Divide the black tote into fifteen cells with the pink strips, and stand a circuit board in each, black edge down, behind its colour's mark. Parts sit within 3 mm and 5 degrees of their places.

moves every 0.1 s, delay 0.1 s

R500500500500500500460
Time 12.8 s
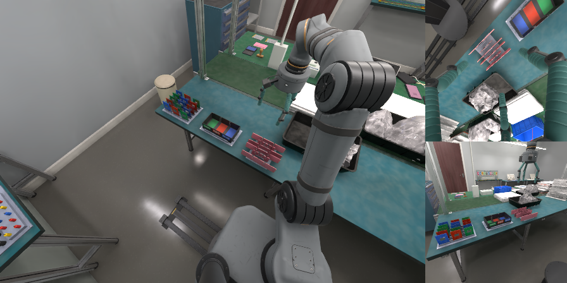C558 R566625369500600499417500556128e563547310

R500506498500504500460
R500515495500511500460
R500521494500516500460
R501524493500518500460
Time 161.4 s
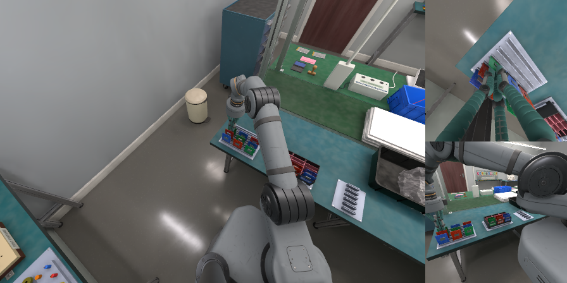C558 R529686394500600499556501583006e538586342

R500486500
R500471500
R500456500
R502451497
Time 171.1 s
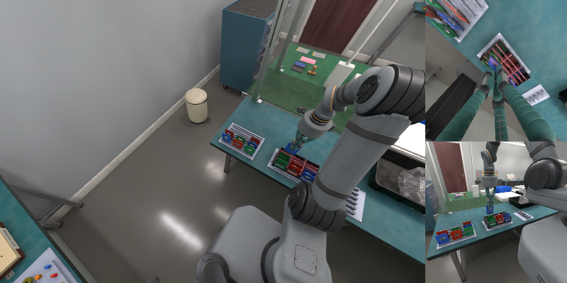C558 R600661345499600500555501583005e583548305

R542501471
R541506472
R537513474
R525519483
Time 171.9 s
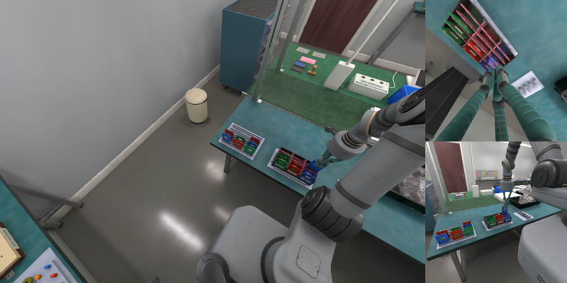C558 R625670328499600499555501583005e602551299

hold
R499512500500501500500
R499523500
R500528500
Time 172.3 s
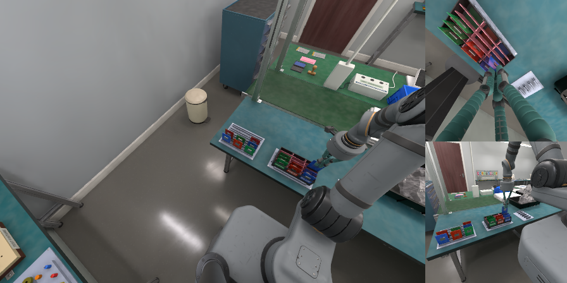C558 R625673328499600499556501583005e604553302

R501526500
R500521500
R500514500
R500509500
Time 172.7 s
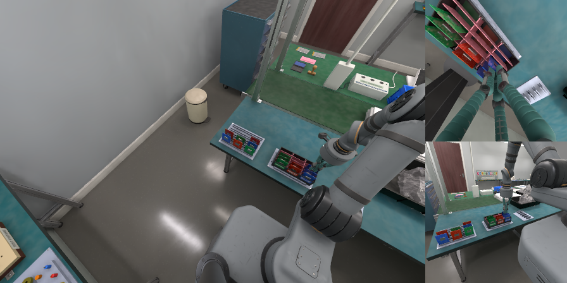C558 R625684328499600499556501583005e607558306

R500505500
R500502500
R500501500500500500510
R500500500500500500507
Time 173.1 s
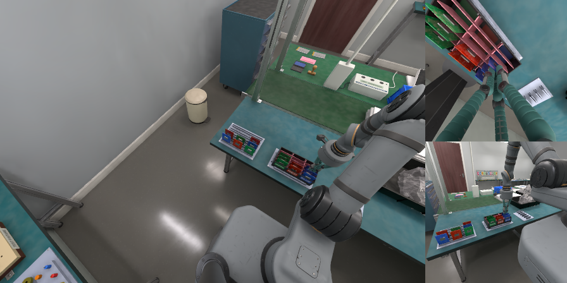C558 R625686328499600499556501583006e608559307

hold
hold
hold
hold
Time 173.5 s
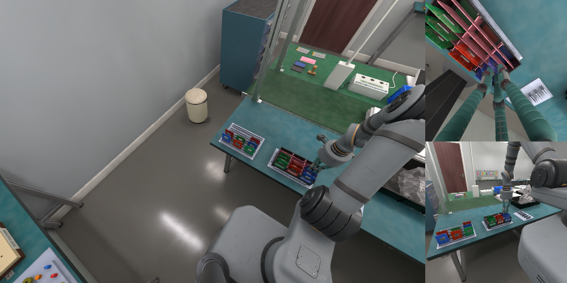C558 R625686328499600499556501583013e608559307

hold
hold
hold
hold
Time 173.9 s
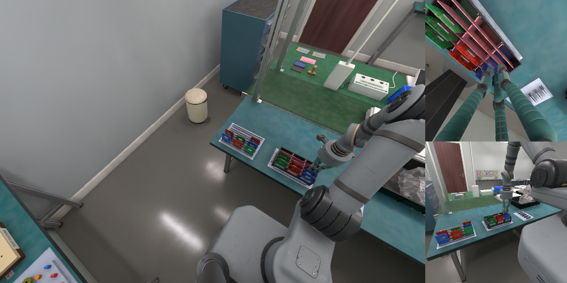C558 R625686328499600499556501583013e608559307

R499486501
R495474503500500500509
R480476513
R464486524
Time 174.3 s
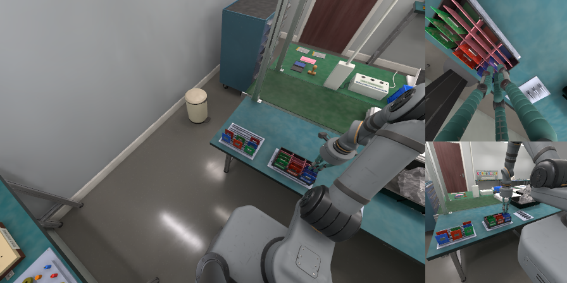C558 R623679329499600500556500583014e602554305

R455495532
R454500533
R455501531
R455501531
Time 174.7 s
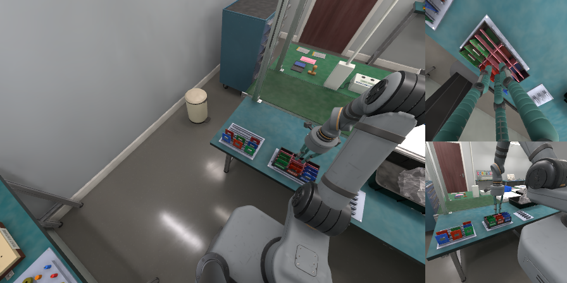C558 R605677342500600499556501583022e588554313

R455501532
R454501532
R455501531
R455501531
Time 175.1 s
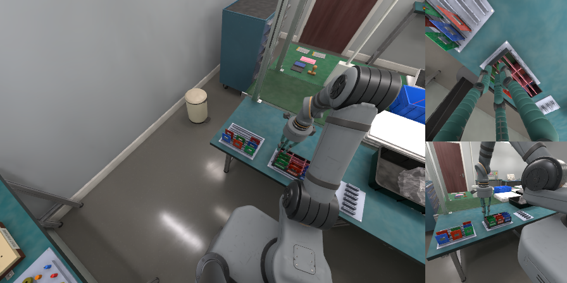C558 R588677354500600499556501583022e577556320

R455501532
R456502531
R463504526
R472506520
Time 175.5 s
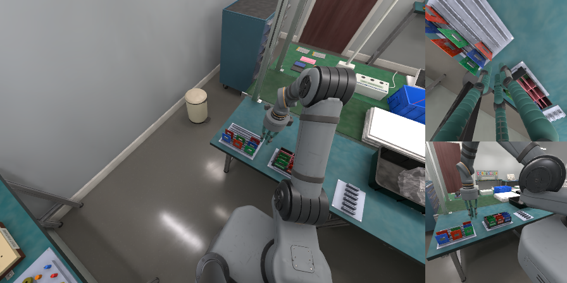C558 R568678367500600499556501583022e564561327

R485504511
hold
hold
hold
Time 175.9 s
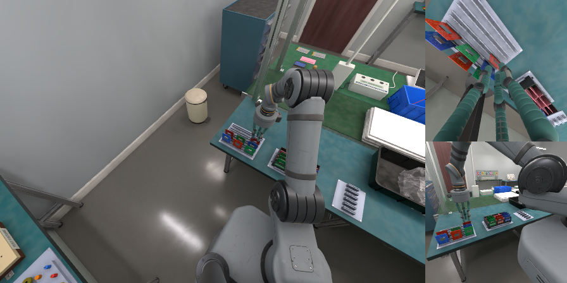C558 R561679373500600499556501583022e559564330

R500508500
R500515500
R500516500
R500513500501500500478
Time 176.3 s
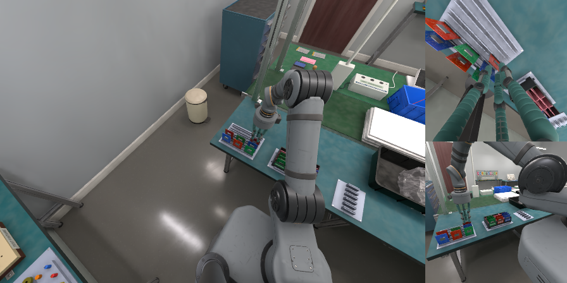C558 R561683372500600499556501583022e559567332

R499508500
R500505500
R500503500
hold
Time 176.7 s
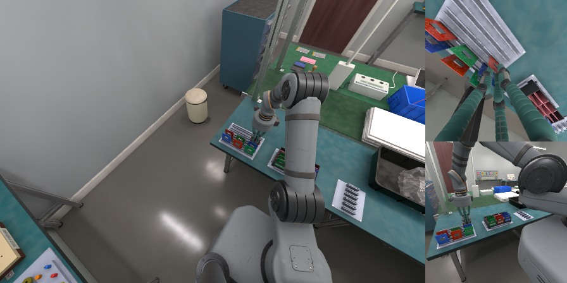C558 R561686372500600500556500583010e559568333

hold
hold
hold
R500488500
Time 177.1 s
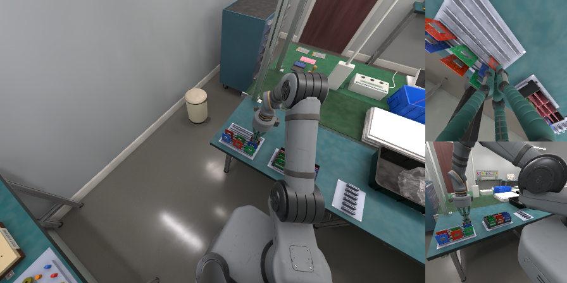C558 R560687372500600500556500583005e559568334

R500474500
R501461500
R502454498
R510457492
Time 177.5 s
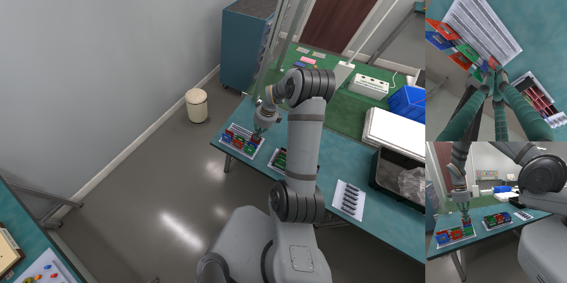C558 R561677372500600500556500583005e559562329

R520465485
R532479478
R539492473
R541499471
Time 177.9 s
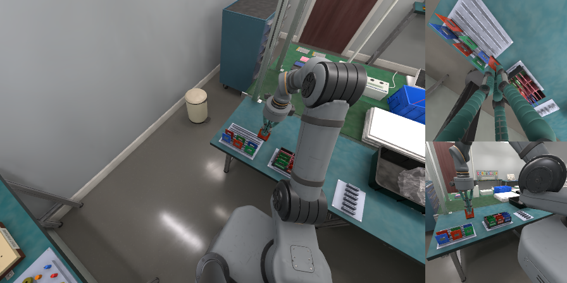C558 R571662365500600501556500583005e566552317

R541500471
R541500471
R542500471
R542500471
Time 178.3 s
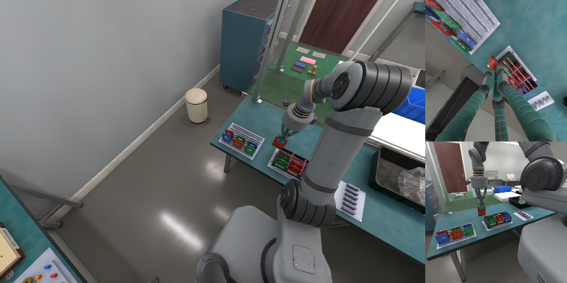C558 R588662353499600500556500583005e577548309

R541502471
R539507472
R535514475
R524520484
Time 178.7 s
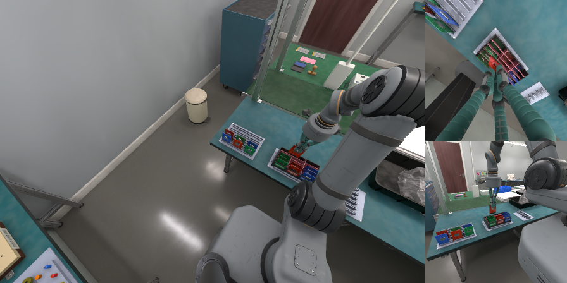C558 R606664341499600500556500583005e588548304

R512521492
R503513498
R500504500
hold
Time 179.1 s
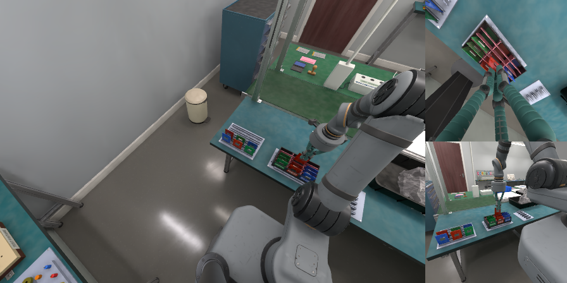C558 R611671337499600500556500583005e592550305

hold
R500511500
R499522500500500501500
R500528500
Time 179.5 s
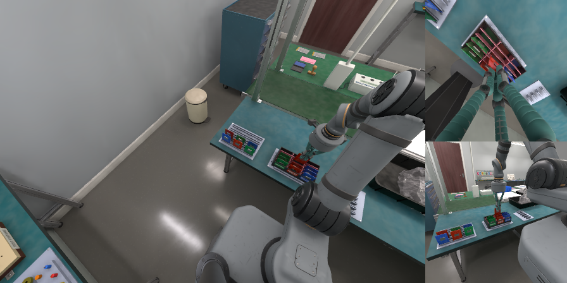C558 R611672338499600500556500583005e592551307

R501527500
R500521500
R499514500
R500508500
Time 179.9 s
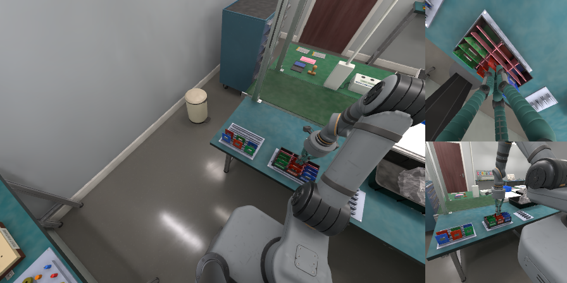C558 R610684337498600500556501583005e597558313

R500505500
hold
R500501500500500500510
R500501500500499500507
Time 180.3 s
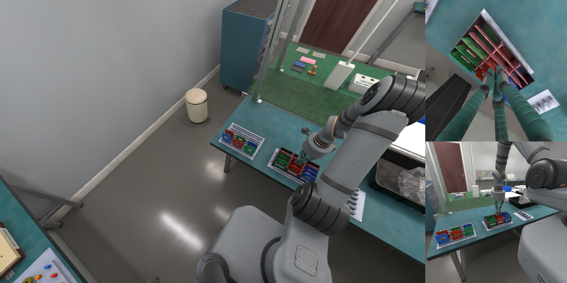C558 R610686338499600500556501583005e597559314

hold
hold
hold
hold
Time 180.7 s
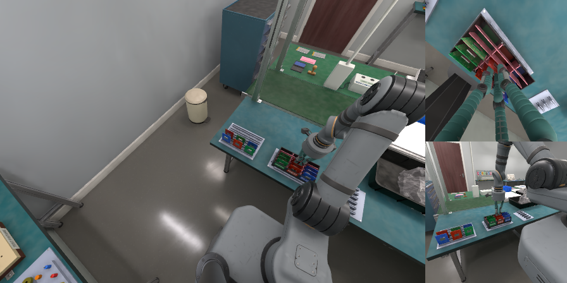C558 R610686337499600500555501583013e597559314

hold
hold
hold
hold
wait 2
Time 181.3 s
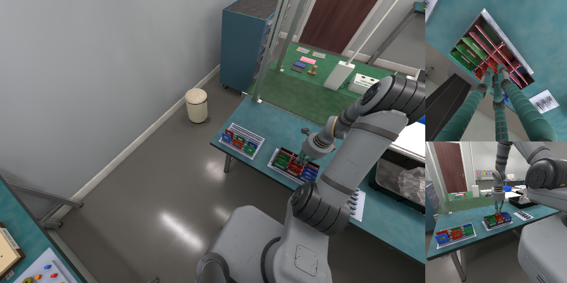C558 R610686337499600500555501583013e597559314

hold
hold
R500486500
R496474502500500500509
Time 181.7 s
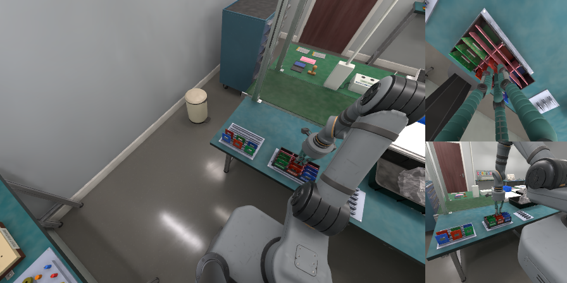C558 R610685337499600500555501583013e597559314

R481475510
R464485520
R454494527499500500500
R452499528
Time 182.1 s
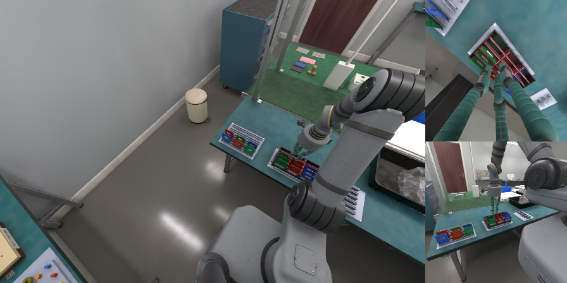C558 R600676343499600500556501583022e589554312

R453501526
R454501526
R453501527
R453500527
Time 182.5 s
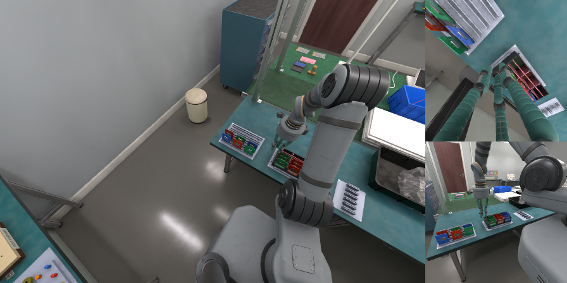C558 R577677356499600499556501583022e570556321

R454501526
R454500526
R454501527
R453501527
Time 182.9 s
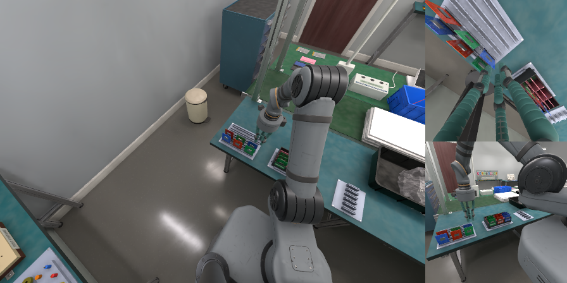C558 R558677367499600499556501583022e557560327

R453501527
R453500527
R454500527
R455501526
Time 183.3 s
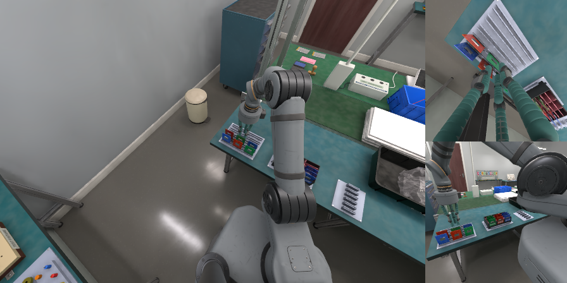C558 R537677379500600499556501583022e543568333

R462504522
R471506517
R485505509
R495502503501500500500
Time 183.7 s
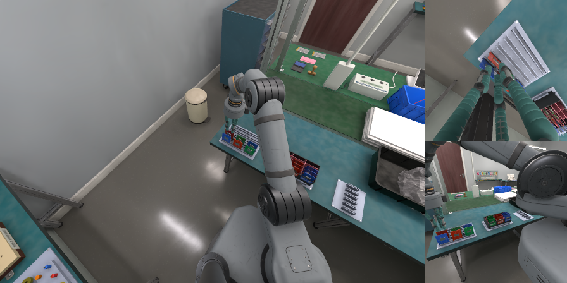C558 R525679386500600499556501583022e535575337

hold
hold
R500507501
R501515501
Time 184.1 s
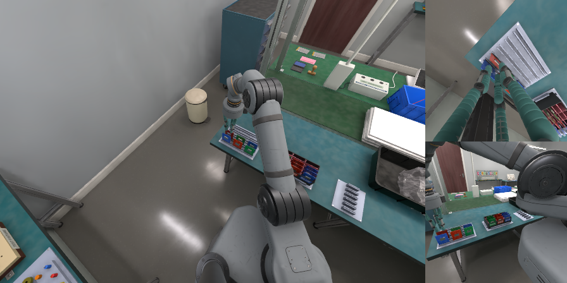C558 R524680386500600499556500583022e535576337

R501516501
R500513500500500500478
R500509500
R500505500
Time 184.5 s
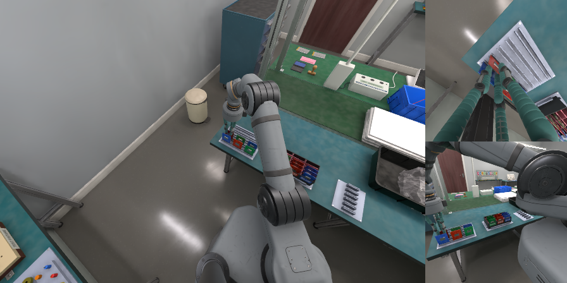C558 R525686386500600499556501583014e535579339

hold
R500501500
hold
hold
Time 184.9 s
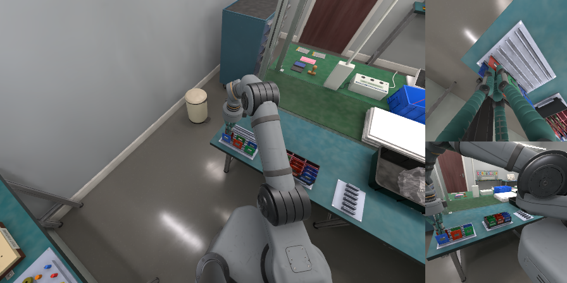C558 R525687386500600499556501583006e535579339

R500488500
R500473500
R500458500
R503452498
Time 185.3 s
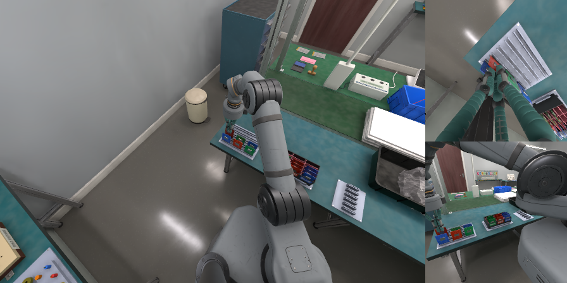C558 R525676386500600500556500583005e535574336

R513456493
R526466486
R539481480
R546493478
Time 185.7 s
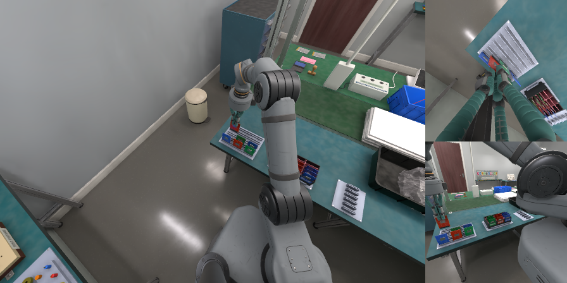C558 R532662383500600500556500583005e540565330

R548500477
R547501476e533485486
R547500475e532487485
R548499476
